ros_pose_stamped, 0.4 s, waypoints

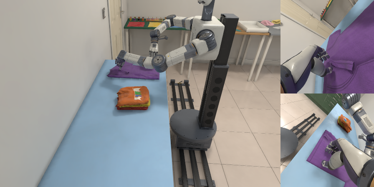R 402 -128 88, 0 1 -100, 2 100 1, 33, tips 15 23 124, 21 71 125, 4 71 125, -13 72 122, -27 73 110. L 703 -27 45, 29 -19 -94, -6 98 -21, 32, tips 14 -23 124, 21 -71 125, 4 -70 125, -12 -71 122, -28 -72 109. Base. Camera 428 1546 816, 5 -83 -55, -100 -7 1
right_pose: {position: {x: 0.4022, y: -0.1275, z: 0.0876}, orientation: {x: 0.010, y: 1.000, z: 0.005, w: 0.002}}
right_gripper: {position: 0.0334}
right_thumb: {thumb_x: 0.0146, thumb_y: 0.0229, thumb_z: 0.1243}
right_index: {index_x: 0.0214, index_y: 0.0713, index_z: 0.1251}
right_middle: {middle_x: 0.0041, middle_y: 0.0714, middle_z: 0.1253}
right_ring: {ring_x: -0.0126, ring_y: 0.0718, ring_z: 0.1216}
right_little: {little_x: -0.0275, little_y: 0.0731, little_z: 0.1096}
left_pose: {position: {x: 0.7030, y: -0.0267, z: 0.0453}, orientation: {x: -0.044, y: 0.983, z: -0.102, w: 0.145}}
left_gripper: {position: 0.0321}
left_thumb: {thumb_x: 0.0145, thumb_y: -0.0233, thumb_z: 0.1239}
left_index: {index_x: 0.0207, index_y: -0.0707, index_z: 0.1254}
left_middle: {middle_x: 0.0037, middle_y: -0.0701, middle_z: 0.1251}
left_ring: {ring_x: -0.0122, ring_y: -0.0706, ring_z: 0.1216}
left_little: {little_x: -0.0278, little_y: -0.0723, little_z: 0.1092}
base: {forward: 0.0000, left: 0.0000, turn_left: 0.000}

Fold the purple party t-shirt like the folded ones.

right_pose: {position: {x: 0.5038, y: -0.2499, z: 0.0917}, orientation: {x: 0.017, y: 1.000, z: 0.001, w: 0.015}}
right_gripper: {position: 0.0344}
right_thumb: {thumb_x: 0.0147, thumb_y: 0.0227, thumb_z: 0.1243}
right_index: {index_x: 0.0213, index_y: 0.0710, index_z: 0.1251}
right_middle: {middle_x: 0.0041, middle_y: 0.0706, middle_z: 0.1253}
right_ring: {ring_x: -0.0126, ring_y: 0.0719, ring_z: 0.1216}
right_little: {little_x: -0.0275, little_y: 0.0733, little_z: 0.1097}
left_pose: {position: {x: 0.6935, y: -0.0505, z: 0.0381}, orientation: {x: -0.061, y: 0.974, z: -0.173, w: 0.135}}
left_gripper: {position: 0.0322}
left_thumb: {thumb_x: 0.0147, thumb_y: -0.0239, thumb_z: 0.1239}
left_index: {index_x: 0.0207, index_y: -0.0699, index_z: 0.1254}
left_middle: {middle_x: 0.0037, middle_y: -0.0697, middle_z: 0.1250}
left_ring: {ring_x: -0.0122, ring_y: -0.0700, ring_z: 0.1215}
left_little: {little_x: -0.0277, little_y: -0.0716, little_z: 0.1092}
